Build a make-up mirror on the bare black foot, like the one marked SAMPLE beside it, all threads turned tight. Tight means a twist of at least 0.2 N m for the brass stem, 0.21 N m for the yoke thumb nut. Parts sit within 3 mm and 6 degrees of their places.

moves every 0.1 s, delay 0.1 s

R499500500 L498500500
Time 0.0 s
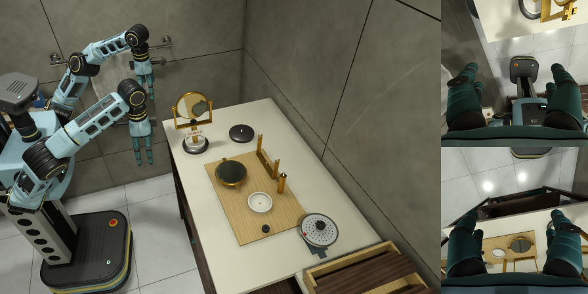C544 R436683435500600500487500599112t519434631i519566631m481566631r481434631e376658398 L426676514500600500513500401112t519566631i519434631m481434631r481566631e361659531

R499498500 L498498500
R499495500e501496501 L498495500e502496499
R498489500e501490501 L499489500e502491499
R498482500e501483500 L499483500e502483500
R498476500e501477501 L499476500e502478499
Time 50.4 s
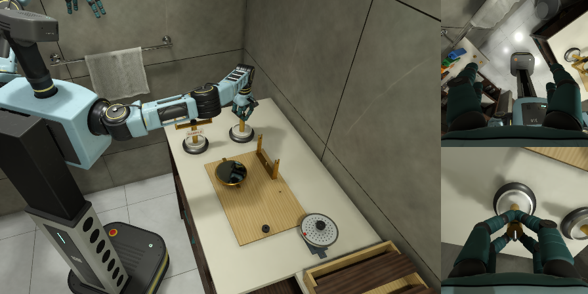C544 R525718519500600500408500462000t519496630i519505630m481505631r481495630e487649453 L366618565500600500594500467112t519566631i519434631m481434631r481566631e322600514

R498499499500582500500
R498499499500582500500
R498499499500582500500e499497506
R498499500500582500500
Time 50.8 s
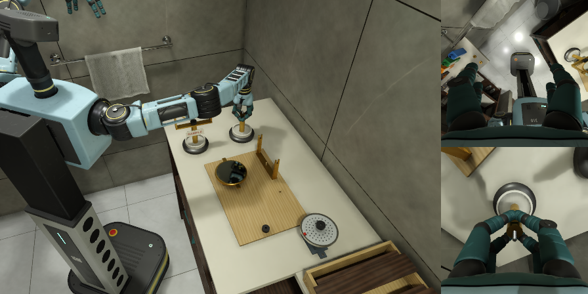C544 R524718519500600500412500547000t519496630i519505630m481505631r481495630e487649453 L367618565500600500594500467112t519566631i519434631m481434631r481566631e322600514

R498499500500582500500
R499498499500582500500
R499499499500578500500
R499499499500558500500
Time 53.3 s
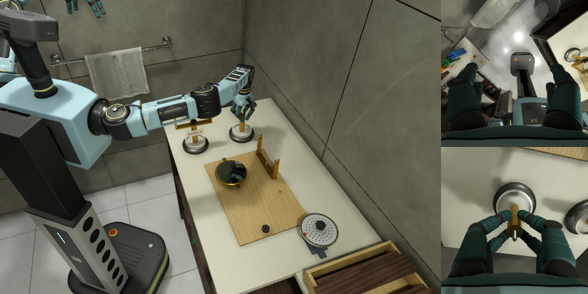C544 R524718519500600500432500427008t519488631i519512631m481512631r481487631e487650453 L366618565500600500594500467112t519566631i519434631m481434631r481566631e322600514

R499499499500421500500
R499499499500421500500
R498499499500421500500
R498499499501421500500e500501502
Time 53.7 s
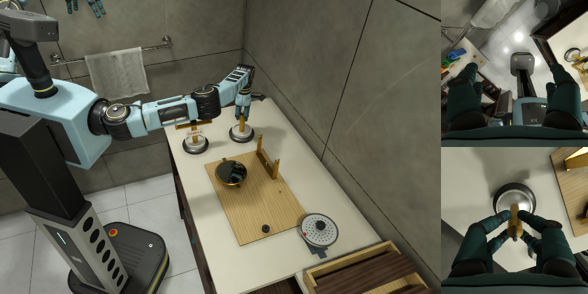C544 R524718519500600500500500400008t519488631i519512631m481512631r481487631e488651453 L367618565500600500594500467112t519566631i519434631m481434631r481566631e322600514

R498499499501421500500
R499499499501421500500
R499498499500421500500
R499499499500421500500
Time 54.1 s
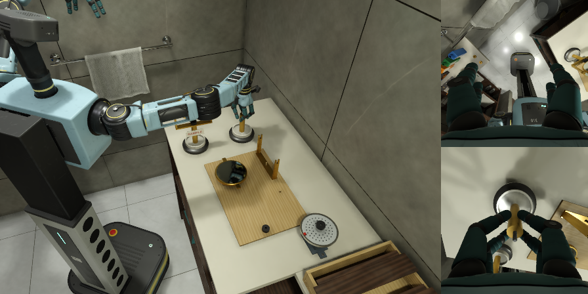C544 R525718519500600500575500434008t519488631i519512631m481512631r481487631e488651452 L366618565500600500594500467112t519566631i519434631m481434631r481566631e322600514

R498499499500421500500
R498499499500421500500e499500503
R498499499501421500500
R499499499501421500500
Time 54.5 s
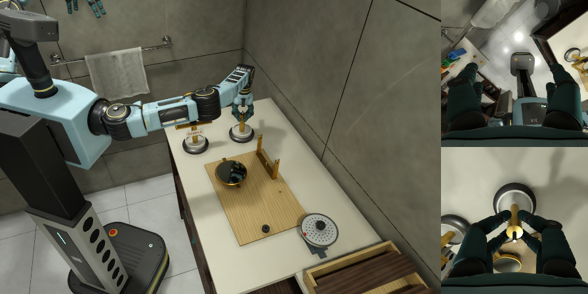C544 R524718519500600500597500523008t519488631i519512631m481512631r481487631e488651452 L366618565500600500594500467112t519566631i519434631m481434631r481566631e322600514

R499499499500425500500
R499499499500444500500
hold
hold
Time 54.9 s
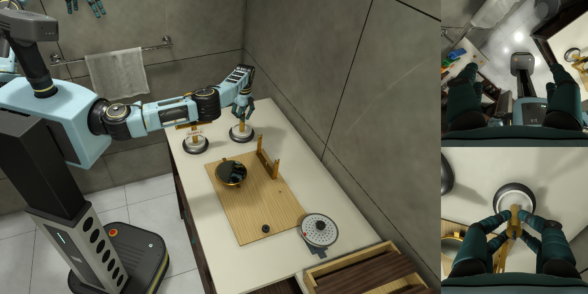C544 R525718519500600500569500573008t519488631i519512631m481512631r481487631e488652452 L366618565500600500594500467112t519566631i519434631m481434631r481566631e322600514

hold
hold
hold
R498498499500502500500t500504500i500495500m500496500r500505500
R498498499500504500500
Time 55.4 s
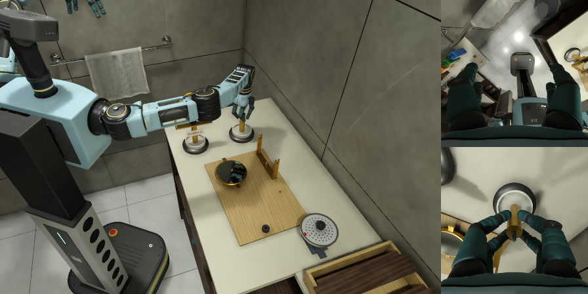C544 R524718519500600500568500574007t519489631i519512631m481512631r481488631e488652452 L366618565500600500594500467112t519566631i519434631m481434631r481566631e322600514

R498498499500505500500t500505500i500495500m500495500
R499499499500506500500t500505500i500495500m500495500r500505500
R499499499500507500500t500503500i500498500m500497500r500503500
R498499500500510499500t500507497i500488495m500489495r500512495
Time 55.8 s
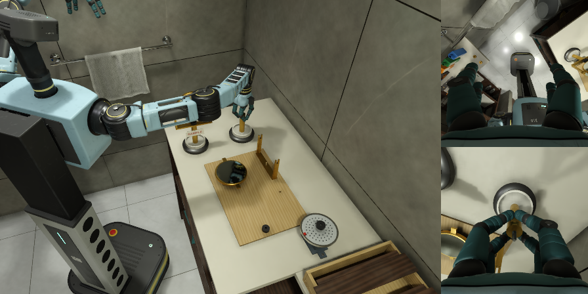C544 R524718519499600500573501569000t519493631i519507632m481507631r481493631e488652452 L366618565500600500594500467112t519566631i519434631m481434631r481566631e322600514

R498499500500518499500t500515492i500476487m500478487r500523487
R498499499500529499500t500520488i500469479m500470480r500530480
R498499499500547500500t500520488
R498499499500563500500i500470479m500471480r500529480e499498504
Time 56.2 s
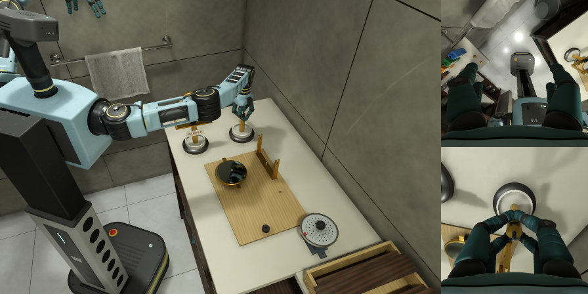C544 R524718519500600500588500548000t519495630i519505631m481505630r481495630e488652452 L367618565500600500594500467112t519566631i519434631m481434631r481566631e322600514

R498499499500574500500t500521487i500468477m500469478r500531478
R499499500500579500500t500523485i500465473m500466474r500533474
R499499499500581500500t500525483i500463470m500464471r500536471
R499499500500582499500
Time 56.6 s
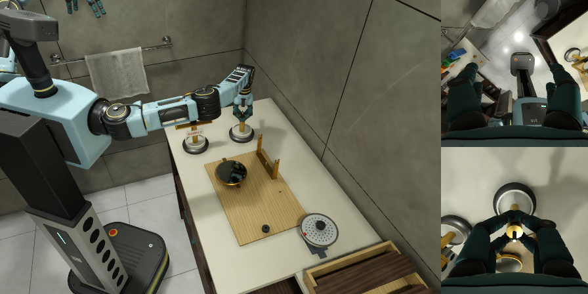C544 R524718519499600500595500469000t519496630i519505631m481505630r481496630e488651452 L366618565500600500594500467112t519566631i519434631m481434631r481566631e322600514

R498498499500582499500e499496501
R498499500500582499500
R498499500500582500500
R498499500500582500500
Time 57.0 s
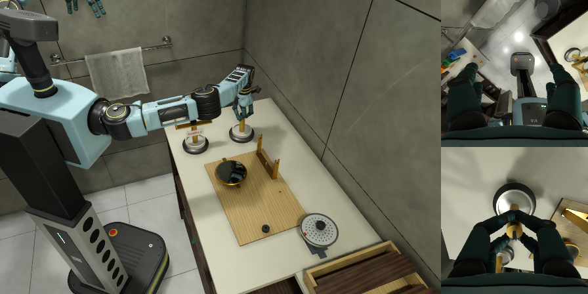C544 R524718519500600500526500403000t519496630i519505631m481505630r481496630e488650452 L367618565500600500594500467112t519566631i519434631m481434631r481566631e322600514

R499499499500583500500
R499499499500583500500
R499499499500583499500
R498499499500582500500e499496504
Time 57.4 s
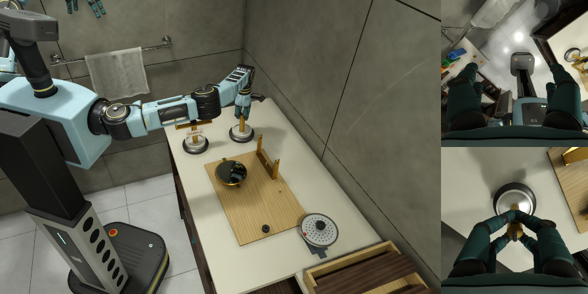C544 R525718519500600500441500419000t519496630i519505631m481505630r481496630e488650452 L366618565500600500594500467112t519566631i519434631m481434631r481566631e321600514

R498499499500582500500
R498498499500582500500
R498499499500582500500
R498499500500582500500
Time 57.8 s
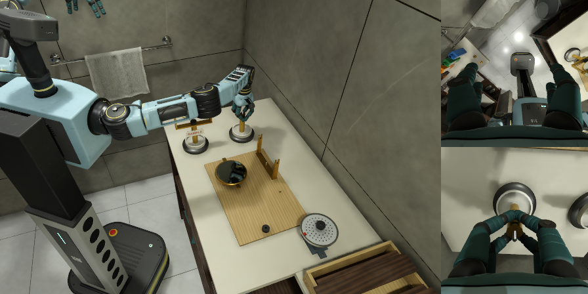C544 R524718519500600500400500494000t519496630i519505631m481505630r481496630e488649452 L367618565500600500594500467112t519566631i519434631m481434631r481566631e321600514

R498499500500582500500
R498498500500583500500
R498499499500583500500
R498499499500583500500e499497505
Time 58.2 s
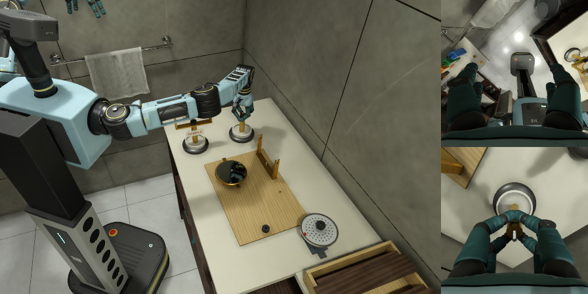C544 R524718519500600500424500565000t519496630i519505631m481505630r481496630e487649453 L367618565500600500594500467112t519566631i519434631m481434631r481566631e321600514

R499499499500582500500
R499499499500578500500
R499498499500557500500
R498498499500534500500
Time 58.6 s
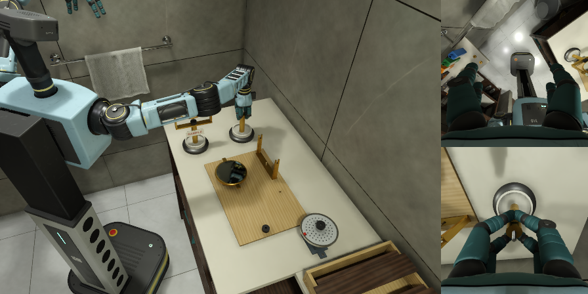C544 R524718519500600500502500600000t519496630i519505631m481505630r481496630e487648453 L366618565500600500594500467112t519566631i519434631m481434631r481566631e321600514

hold
R498499499t499520488i500469477m500469478r500530478
Rt499517490i500472481m500473482r500527482
hold
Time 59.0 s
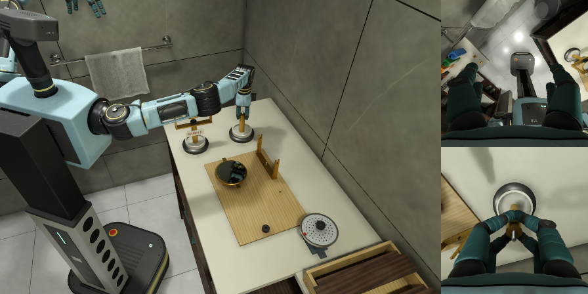C544 R524718519500600500510500600000t518495630i519505631m481505630r481496630e487648453 L366618565500600500594500467112t519566631i519434631m481434631r481566631e321600514

R499499499500499500500t500517490r500526482
R499499499500494500500t500512493i500479487m500480488r500519488
R499499499500486500500t500501499i500495496m500495497r500504497
R498499499500466500500t500493501i500506500m500506500r500493500
R498498499500446500500t500493501i500507500m500507500r500493500
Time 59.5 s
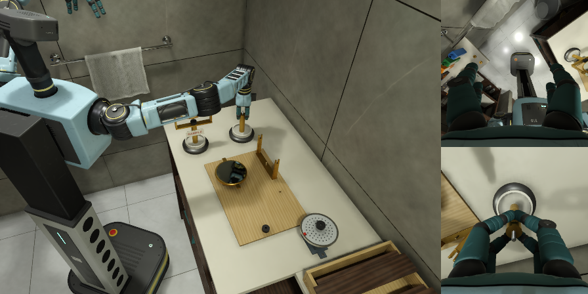C544 R524719519500600500496500600000t519493630i519506630m481507630r481493630e487648453 L366618565500600500594500467112t519566631i519434631m481434631r481566631e321600514

R498498499500432500500m500506501r500494501
R499499499500425500500
R499499499500422500500e499501503
R498499499500421500500
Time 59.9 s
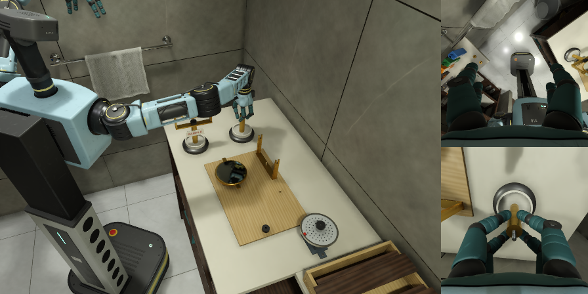C544 R525719519500600499429500570008t519487631i519512631m481512631r481488631e487649453 L366618565500600500594500467112t519566631i519434631m481434631r481566631e321600514

R498498500501421500500
R498499499500421500500
R498499499500421500500
R499499499500421500500
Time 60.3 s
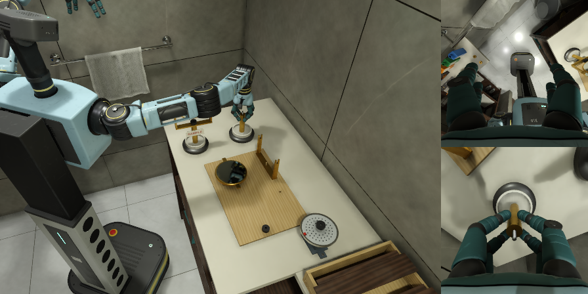C544 R524718519500600500400500492009t519487631i519512631m481512631r481488631e487650453 L366618565500600500594500467112t519566631i519434631m481434631r481566631e322600514

R499499499500421500500
R499499499500421500500e499501503
R498499499500420500500
R498498500501420500500
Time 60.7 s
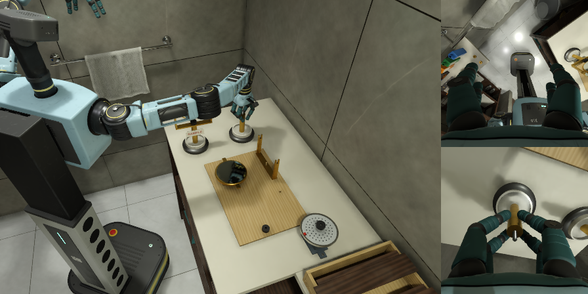C544 R525718519500600499432499427009t519487631i519512631m481512631r481488631e487650453 L366618565500600500594500467112t519566631i519434631m481434631r481566631e322600514

R498499499501421500500
R498499499501421500500
R499499499500421500500
R499499499500421499500e499500501
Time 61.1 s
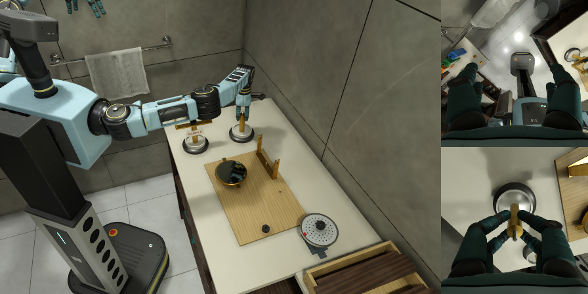C544 R524718519500600500521500402009t519487631i519512631m481512631r481488631e488651452 L366618565500600500594500467112t519566631i519434631m481434631r481566631e322600514

R499499499500421500500
R498499499501421500500
R498499499500421500500
R499499499501421500500
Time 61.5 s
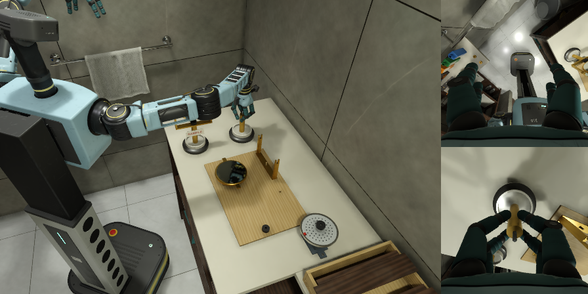C544 R524718519500600500582500442009t519487631i519512631m481512631r481488631e488651452 L366618565500600500594500467112t519566631i519434631m481434631r481566631e322600514

R499499499500421500500
R499499499500421500500
R498498499500421500500e499500504
R498499499500424500500
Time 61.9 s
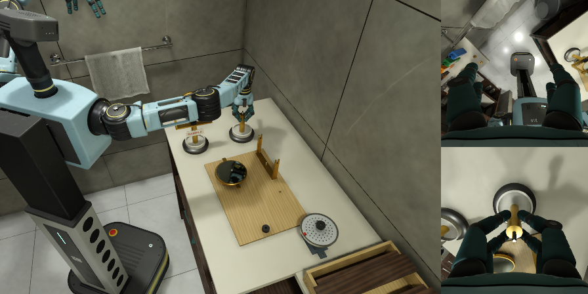C544 R524718519500600500594500534009t519487631i519512631m481512631r481488631e488652452 L366618565500600500594500467112t519566631i519434631m481434631r481566631e322600514

R498499499500444500500
R499499499500467500500
hold
hold
